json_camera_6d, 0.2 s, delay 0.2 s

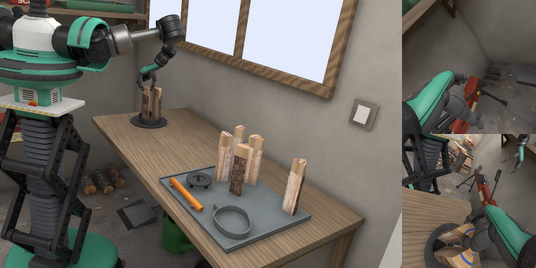R -276 -234 1658, -8 92 39, -100 -6 -7, 25, tips 15 26 124, 25 66 126, 6 66 125, -10 43 56, -22 42 51. L -838 -412 1681, -10 92 38, -11 37 -92, 96, tips 15 12 123, 21 -106 124, 4 -106 125, -13 -107 122, -28 -104 102. Base. Camera 643, 11 -92 -38
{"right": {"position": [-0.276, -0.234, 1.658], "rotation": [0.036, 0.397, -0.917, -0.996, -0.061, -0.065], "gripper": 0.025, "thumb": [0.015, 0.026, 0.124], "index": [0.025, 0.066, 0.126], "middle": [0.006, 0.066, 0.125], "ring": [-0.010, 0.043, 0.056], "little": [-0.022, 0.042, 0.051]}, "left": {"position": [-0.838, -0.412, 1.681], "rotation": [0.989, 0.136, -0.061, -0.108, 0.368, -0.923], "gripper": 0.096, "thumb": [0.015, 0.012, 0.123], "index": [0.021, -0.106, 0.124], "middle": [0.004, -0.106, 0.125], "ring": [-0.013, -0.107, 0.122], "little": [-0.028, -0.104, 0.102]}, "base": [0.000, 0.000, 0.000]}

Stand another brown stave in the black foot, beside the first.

{"right": {"position": [-0.278, -0.224, 1.661], "rotation": [0.035, 0.398, -0.917, -0.996, -0.061, -0.065], "gripper": 0.010, "thumb": [0.018, 0.045, 0.119], "index": [0.022, 0.055, 0.123], "middle": [0.006, 0.059, 0.123], "ring": [-0.010, 0.044, 0.055], "little": [-0.021, 0.042, 0.051]}, "left": {"position": [-0.839, -0.412, 1.681], "rotation": [0.989, 0.136, -0.061, -0.108, 0.368, -0.923], "gripper": 0.096, "thumb": [0.015, 0.012, 0.123], "index": [0.021, -0.106, 0.124], "middle": [0.004, -0.106, 0.125], "ring": [-0.013, -0.107, 0.122], "little": [-0.028, -0.104, 0.102]}, "base": [0.000, 0.000, 0.000]}
